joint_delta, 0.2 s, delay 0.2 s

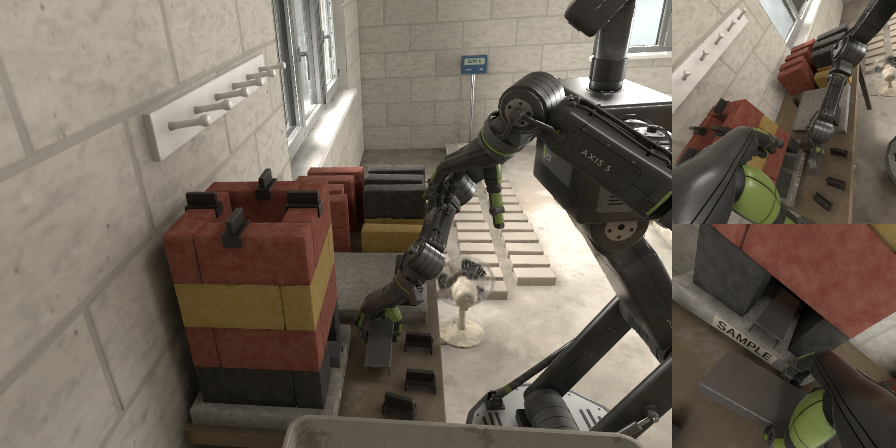R joints 53 -9 -85 61 16 -76 88, 503 120 57, -1 2 -100, 99 -15 -1, 50, tips 15 15 125, 23 80 126, 6 80 125, -10 40 60, -22 40 54. L joints 92 84 -59 117 117 -83 -16, 355 300 456, 0 -1 -100, -57 82 -1, 96, tips 15 12 123, 21 -106 124, 4 -106 125, -13 -107 122, -28 -104 102. Torso joints 456. Base. Camera 537 1053 813, 5 -90 -44, -100 -2 -7

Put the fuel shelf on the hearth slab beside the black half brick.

R508503498510509493501485t502531493i499484498m500485496r500502497l500502497 L499501500501500501499500
